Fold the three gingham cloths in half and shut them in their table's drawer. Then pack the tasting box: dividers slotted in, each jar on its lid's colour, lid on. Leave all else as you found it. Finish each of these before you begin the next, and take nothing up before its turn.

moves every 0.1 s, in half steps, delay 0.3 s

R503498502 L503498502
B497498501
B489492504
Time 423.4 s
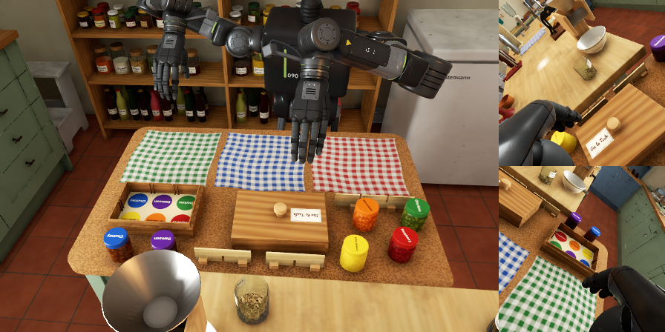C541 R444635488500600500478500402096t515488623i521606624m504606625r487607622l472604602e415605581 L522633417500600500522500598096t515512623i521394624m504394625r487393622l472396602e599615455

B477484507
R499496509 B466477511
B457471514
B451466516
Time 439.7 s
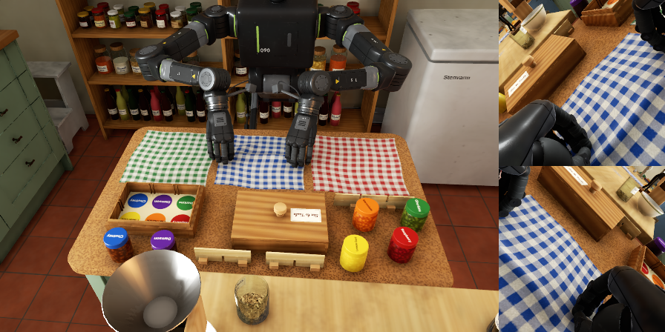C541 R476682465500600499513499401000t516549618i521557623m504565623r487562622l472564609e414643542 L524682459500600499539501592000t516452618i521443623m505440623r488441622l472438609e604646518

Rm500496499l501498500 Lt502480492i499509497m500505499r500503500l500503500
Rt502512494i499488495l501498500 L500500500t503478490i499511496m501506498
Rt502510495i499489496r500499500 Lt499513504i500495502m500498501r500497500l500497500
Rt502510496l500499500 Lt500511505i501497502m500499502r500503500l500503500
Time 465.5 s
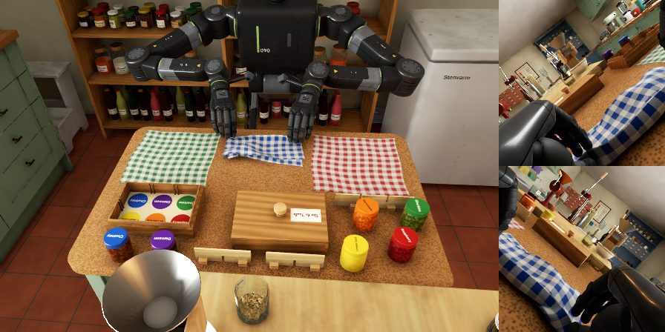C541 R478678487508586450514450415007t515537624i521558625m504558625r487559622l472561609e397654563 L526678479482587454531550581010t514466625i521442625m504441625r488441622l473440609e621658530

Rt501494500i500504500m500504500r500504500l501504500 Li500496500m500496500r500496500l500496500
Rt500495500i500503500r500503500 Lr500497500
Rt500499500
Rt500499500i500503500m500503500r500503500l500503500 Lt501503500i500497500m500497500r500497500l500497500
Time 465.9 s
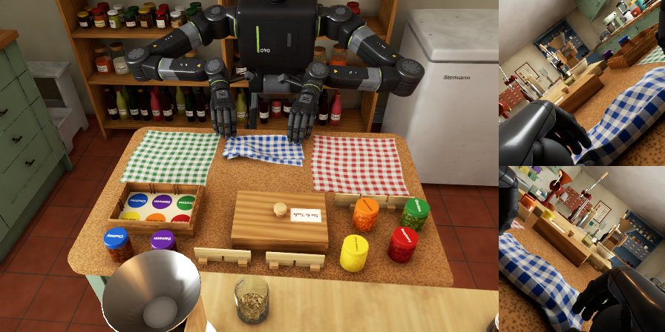C541 R478678487508586450514450415017t515530624i521562626m504562625r487562622l472564609e397654563 L526678479482587454531550581015t515469625i521438625m504438625r488438622l473436609e621658530

Ri500504500m500503500r500504500l500504500 Lt501504500i500497500m500496500r500496500l500496500
Ri500503500m500503500r500503500 Li500497500m500497500r500497500l500497500
Lt500502500
hold
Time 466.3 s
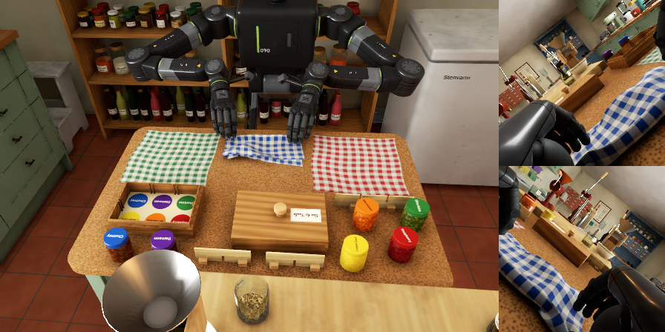C541 R478678487508586450514450415026t515526625i521566626m504566625r487567622l473569609e397654563 L526678479482587454531550581023t515472625i521434625m504434625r488433622l473431609e621658530

hold
R501498506 L501498510r500499500l500499500
R501498513t500498500i500502500m500502500r500502500l500501500 L503498518t500502500i500498500m500498500r500498500l500498500
R502496520503502499500 L503496530501502498500
R502496527l500502500 L506496536t500502500i500498500m500498500r500498500l500498500
R504494528504502500500t500499500i500501500m500501500r500501500 L504496538504500498500
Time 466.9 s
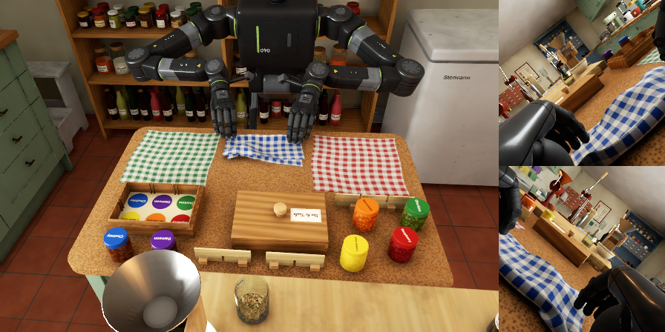C541 R478678487508586450514450415028t515525625i521568626m504568625r487569622l473571609e397654563 L525678479482587454531550581028t515475625i521432625m504432625r488431622l473429609e621658530

R504496528504500500500t500498500i500502500m500502500r500502500l500502500 L506496536t500502500i500498500m500498500r500498500l500498500e502492501
R504494524506500501500l500502500 L503494533506500499500
R502494523506500501500t500498500 L504494528507500497500t500502500i500498500m500498500r500498500l500498500
R503492521509500501500t500498500i500501500m500501500r500501500l500502500 L503492525509500496500t500502500
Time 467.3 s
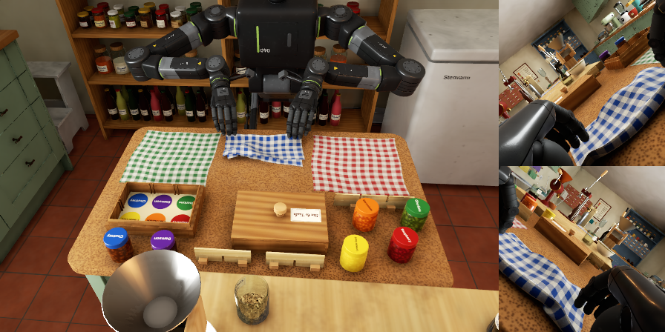C541 R478678491508587452513451414032t515523625i521570626m504570625r487571622l473573609e397654564 L526678485482587454532549581032t515477625i521429625m504429625r488429622l472427609e622658530

R502486520511500502500t500498500i500502500m500502500r500502500l500502500 L504488524510500495500t500502500i500498500m500498500r500498500l500498500
R503480518513500501500 L503480521512500496500
R503474518515500502500t500498500i500502500m500502500r500502500l500502500 L502474520515500495500t500502500i500498500m500498500l500498500
R504468517520500503500 L499468516517500492500i500499500r500499500
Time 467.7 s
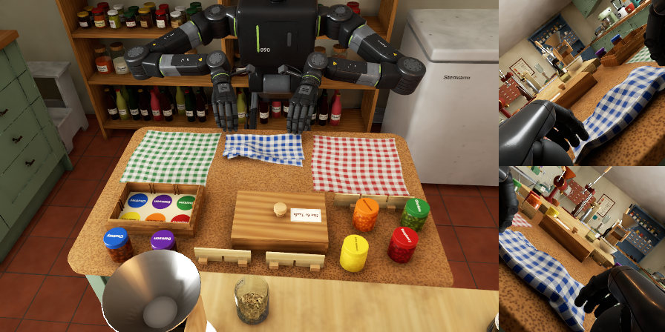C541 R479677496507589456513455412036t515521624i521572626m504572625r487573622l473575609e397653564 L527677491484589458532545583036t515479625i521427625m504427625r488427622l472425609e622656530

R503464514521500504500i500501500m500501500r500501500 L500464514520500491500t500502500i500499500
R503466511518500504500t500499500 L501466510517500492500
R502474508515500502500 L500474507515500495500
R503484507 L500484504
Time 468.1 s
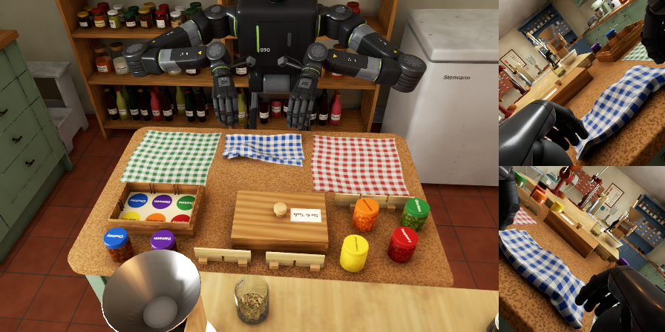C541 R479673499506593465514464408040t515519624i521574626m504575626r487575622l473577609e397648561 L527673494487593467534536587040t515481625i521425625m504425625r488425622l472423609e620652528

L501492503
R501496503
hold
hold
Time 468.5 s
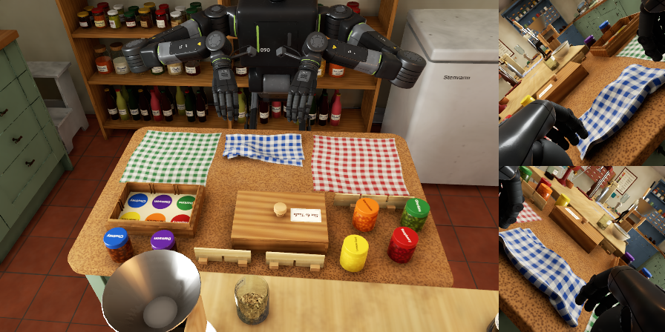C541 R479669501504597474514474405041t515519624i521575626m504575626r487575622l473577609e399644558 L527669496491596475535526590042t515482625i521425625m504425625r487425622l472423609e617648525

B500497500
B500489500
B500478500
R493500503500500500500 B500465500
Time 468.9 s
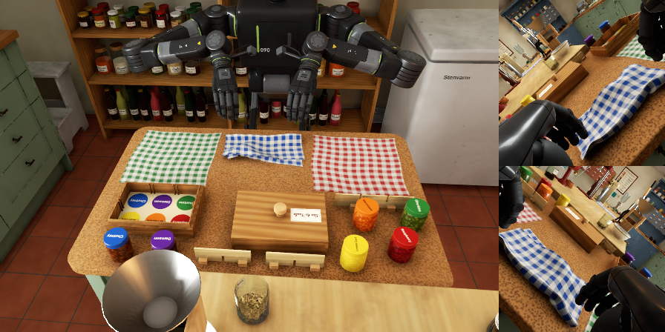C541 R479668501504597475514474404042t515519624i521575626m504575626r487575622l473577609e399644558 L527668496491597476535526590042t515482625i521425625m504425625r487425622l472423609e618648525

B500454500
B500446501
R499498502 B500439501
B500435501
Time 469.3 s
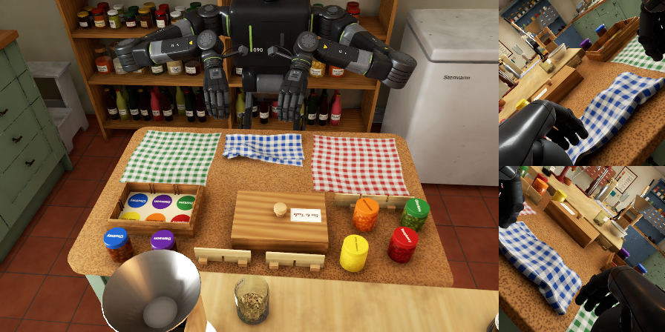C541 R470668502504597475514474404042t515519624i521575626m504575626r487575622l473577609e390644559 L518669497490597476535526590042t515482625i521425625m504425625r487425622l472423609e609648526

B500434500
B500435500
B500438501
B500443501
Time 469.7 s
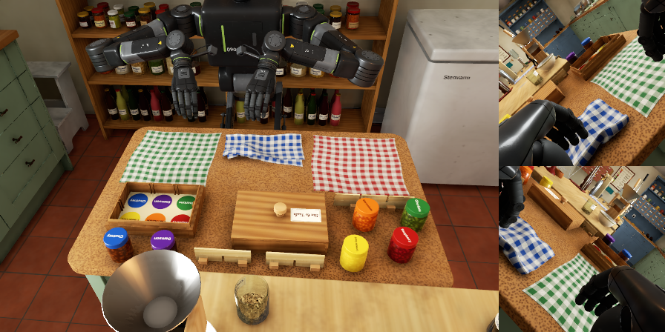C541 R444668505504597475515474404042t515519624i521575626m504575626r487575622l473577609e367644561 L492668500491597476535526590042t515482625i521425625m504425625r487425622l472423609e586648529

B500451501
B500460500
B500472500
B500484500
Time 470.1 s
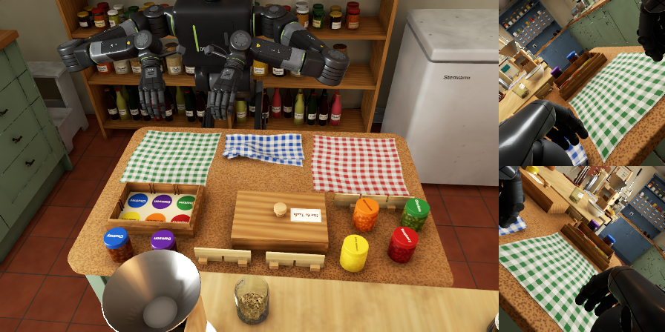C541 R419669508504597475515474404042t515519624i521575626m504575626r487575622l473577609e342644564 L467668503491597476535526590042t515482625i521425625m504425625r487425622l472423609e561648532

hold
hold
hold
hold
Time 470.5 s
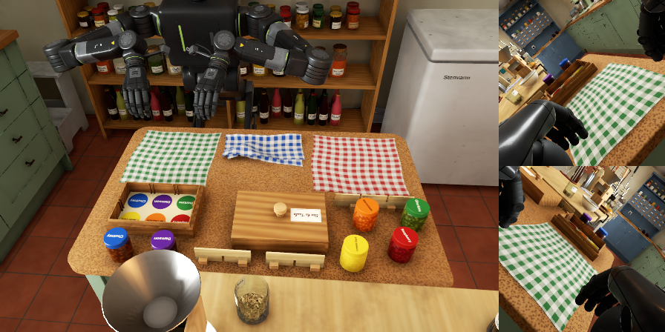C541 R409669509504597475515474404042t515519624i521575626m504575626r487575622l473577609e329644565 L457668504491597476535526590042t515482625i521425625m504425625r488425622l472423609e548648533

hold
hold
hold
hold
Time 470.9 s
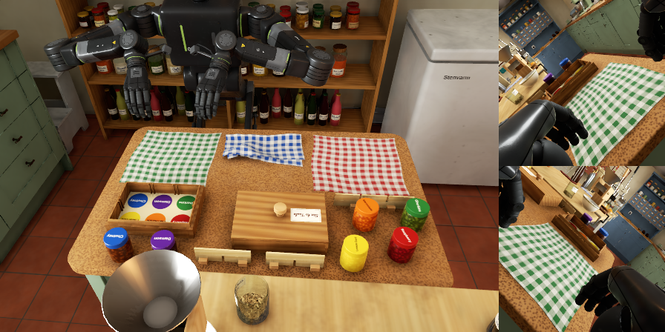C541 R410668509504597475515474404042t515519624i521575626m504575626r487575622l473577609e329644565 L458668504491597476535526590042t515482625i521425625m504425625r488425622l472423609e548648533

R502498489502500501500 L502498489
R500498477 L501498472503502499500
R500498458506502501500 L501498453507502497500
R501498446507502500500 L502500440508502498500
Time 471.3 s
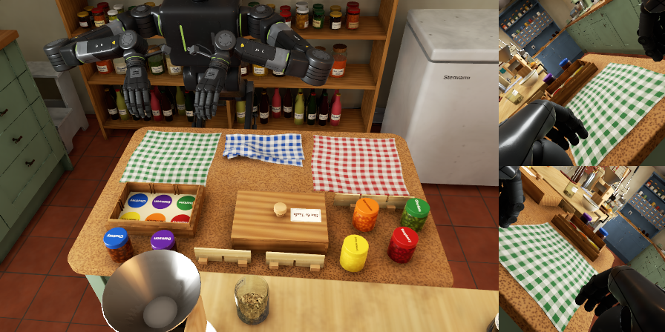C541 R410668509504597475515474404042t515519624i521575626m504575626r487575622l473577609e329644565 L458668504491597476535526590042t515482625i521425625m504425625r487425622l472423609e548648533

R500498439509502501500 L503498436507502497500
R499500441509502501500 L501500437507502497500
R499500445508502503500 L499500441507502497500
R498500447506502501500 L498502442508502498500
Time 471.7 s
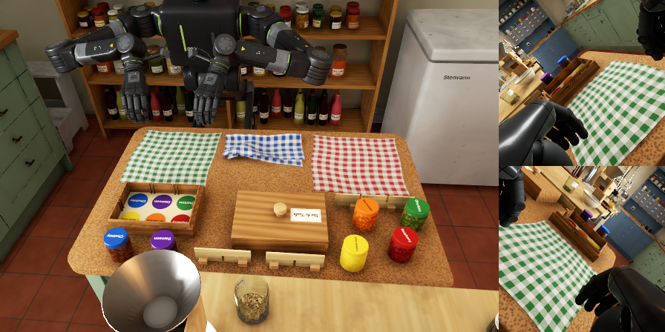C541 R410669500503598479514478403042t515519624i521575626m504575626r487575622l473577609e331644562 L458669495492598480536521591042t515482625i521425625m504425625r488425622l472423609e547647533

R500502448506500501500e521492478 L499502445507502497500e483490489
R498502450507500500500 L500502448507500497500
R497504451509500501500 L498504450507500497500
R496506453506502501500 L497506451507500497500
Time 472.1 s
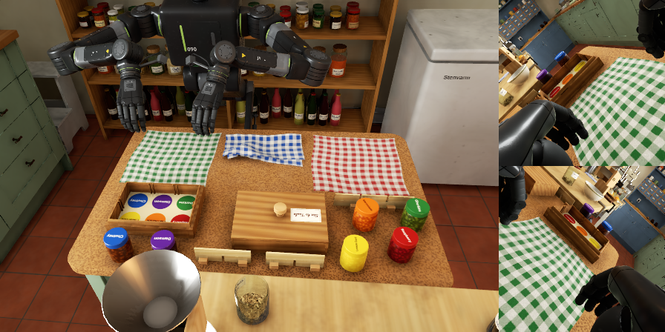C541 R409669489502599484513484402042t515519624i521575626m504575626r487575622l473577609e336643557 L458669483494599486538516591042t515482625i521425625m504425625r488425622l472423609e545647531

R496508453506502501500 L497508451507500497500
R497512456506500501500 L496512453507500497500
R498524458509500501500 L496524457507500497500
R496534462506500501500 L496534462507500497500
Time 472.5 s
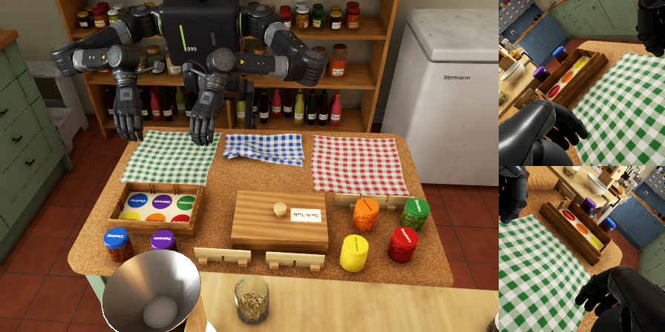C541 R409671480501599490513490401042t515519624i521575626m504575626r487575622l473577609e340642553 L457671473496599490538510592042t515482625i521425625m504425625r488425622l472423609e541645529

R497536470506500501500 L496536472
R497528479 L498528480504500498500
R499516490 L499514490
R499504497 L499504497
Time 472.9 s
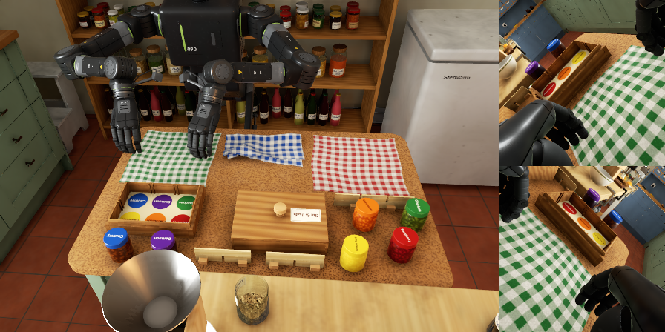C541 R408676472501600495513495401042t515519624i521575626m504575626r487575622l473577609e344643549 L457676465498600496538505592042t515482625i521425625m504425625r488425622l472423609e536646527

hold
hold
hold
hold
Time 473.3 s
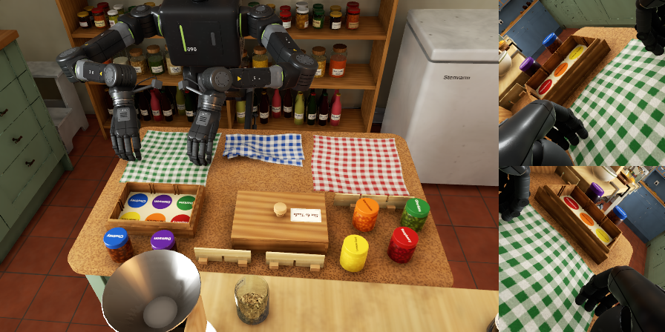C541 R408679470500600496513496401042t515519624i521575626m504575626r487575622l473577609e346645548 L457679463499600497539503592042t515482625i521425625m504425625r488425622l472423609e534647526

R499500502 L501500503
R499502502 L501504503
R499506502 L499506502
R501506503 L500506500
R501506503 L500504500
R501504503 L501504503
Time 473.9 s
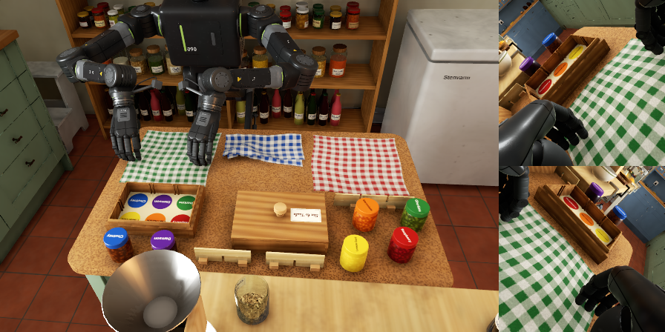C541 R408679470500600496513496401042t515519624i521575626m504575626r487575622l473577609e346645548 L457680463499600497539504592042t515482625i521425625m504425625r488425622l472423609e534648526

R501506503 L501506503
R499506502 L501506503
R501498503 L501498503
hold
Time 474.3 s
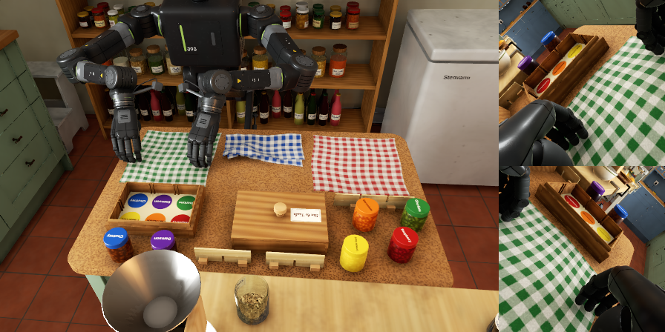C541 R408681470500600496513496401042t515519624i521575626m504575626r487575622l473577609e346646548 L456681463499600497539503592042t515482625i521425625m504425625r488425622l472423609e534648526

L500498500
Rt500499500 Lt501501500
hold
hold
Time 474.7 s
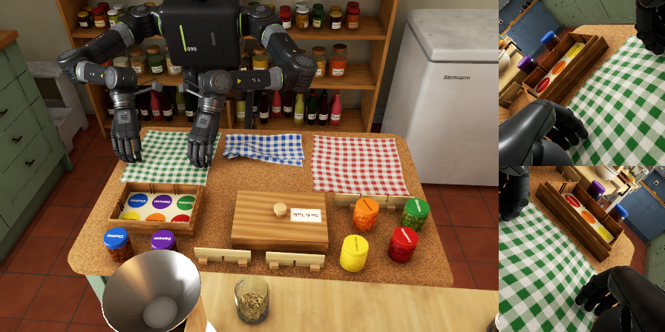C541 R408681470500600496513496401041t515519624i521575626m504575626r487575622l473577609e346646548 L456681463499600497539503592041t515481624i521425625m504425625r488425622l472423609e534649526

hold
R500498500
R500502500 L501502503
R500504500 L501504503t501500500
R501508503
L500506500t501500500
Rt500501500
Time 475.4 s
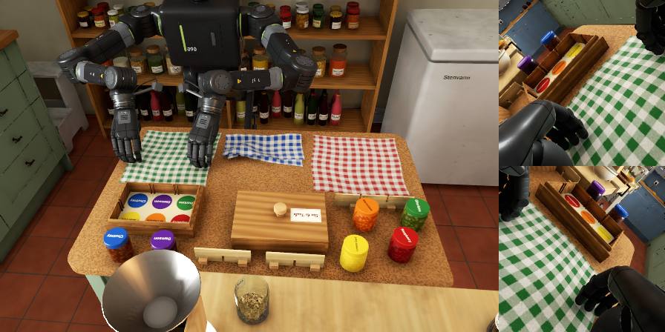C541 R408681469500600496513496401042t515518624i521575626m504575626r487575622l473577609e346646548 L456681463499600497539503592042t515482624i521425625m504425625r488425622l472423609e534649526

hold
Ri500499500m500499500r500499500 Lr500501500
Rt501501501l500499500 L499508502t501497500i500501500m500501500r500505500l500505500
Ri500498500 Lt501493500i500504500m500502500l500506500
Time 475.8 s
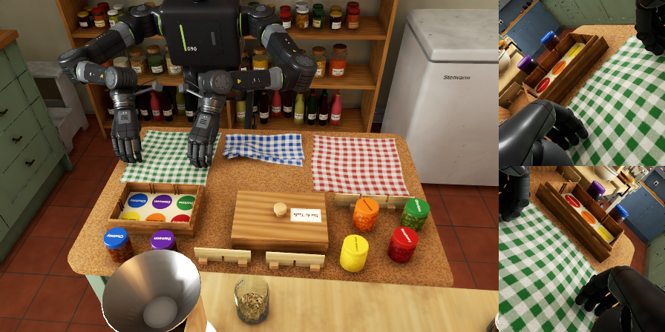C541 R408681470500600496513496401042t514518624i521575626m504575626r487575622l473577609e346646548 L457681463499600497539503592042t515482624i521425625m504425625r488425622l472423609e534649526

Rt501502500i500498500m500499500r500496500l500495500 L499506502t500499500i500501500m500501500r500502500l500503500
Rt501507499i499495499m500497499r500493500l500492500 L500506500t501491499i500504499m500502499r500503500l500503500
Rt501503500i500498500m500499500r500496500l500496500 Lt501498500i500501500m500502500r500499500l500498500
Rt501508499i500497499m500499499r500496500l500497500 Lt501494500i500503500r500503500l500503500
Rt501513498i500496499m500498499 Lt502486498i500506500m500503500
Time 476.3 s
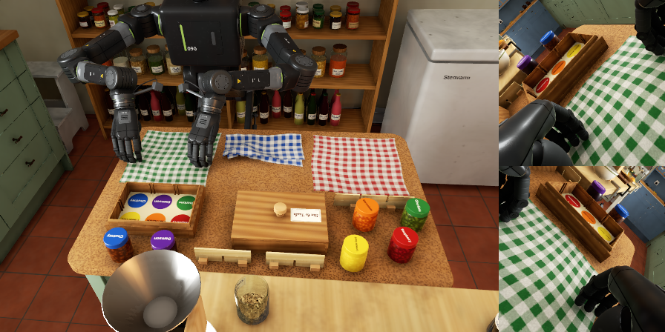C541 R408681470500600496513496401040t514519625i521573626m504574626r487574622l473576609e346646548 L456681463499600497539503592039t514481624i521427625m504426625r488429622l472427609e533649526

R498506499t501501500i500501500m500500501r500502500l500503500 Lt501499500i500499500m501500500r500499500l500499500
Rt501503500i500501501m500501501r500500499l500499500 Lt501493499i500501500m500502500r500503500l500502500
Rt501508499i500498500m500499500r500498500l500497500 Lt501500500i500498500m500500501r500499500l500499500
R500506500t500503500i499500500m500499500r500499500l500498500 Lt501496500i500501500m499500500r500503500l500503500
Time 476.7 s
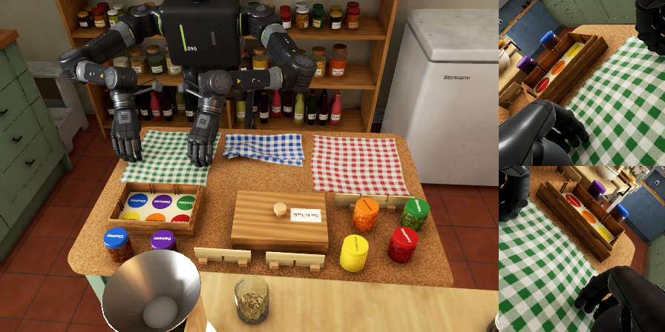C541 R408681470500600497513497401035t514520624i521569625m504572624r487568622l472570609e346646548 L456681463499600497539503592035t514480624i521431625m504429625r488431622l472429609e533649526

Rt501510498i500497499m500497499r500497500l500498500 Lt502489498i500505499m500502499r500503500l500503500
Rt500501500i500502500m500498500r500503500l500503500 Lt501497500i500500501m500501500r500498500l500498500
Rt501508499i500498500m500499500r500498500l500498500 Lt501494499i500501500m500502500r500501500l500501500
Rt500501500i500501500m500499500r500502500l500502500 Lt502487498i500503499m500503499r500502500l500503500
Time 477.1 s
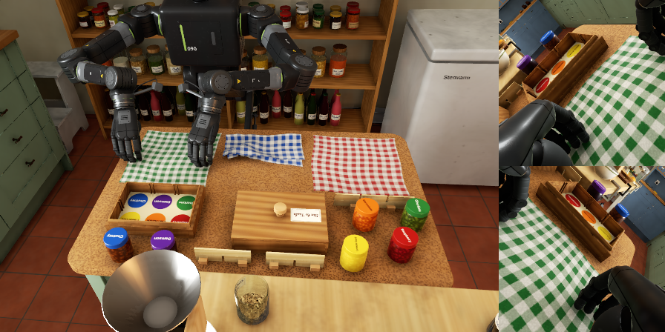C541 R408681470500600497513497401034t515520624i521568625m504571625r487567622l472569609e346646548 L456681463499600497539503592035t514480624i521431625m504429626r488432622l472430610e533649526

Rt501509499i500498500r500497500l500497500 Lt501495500i500503500m500501500r500503500l500503500
Rt502518496i500494499m500496499 Lt502487498i500505499m500502500r500503500l500503500
R498508499t503526493i500490497m500494498r500497500 Lt501498500i500498501m500499501r500498500l501498500
Rt501500500i500502500m500501500r500502500l500503500 Li500496500r500496500l501496500
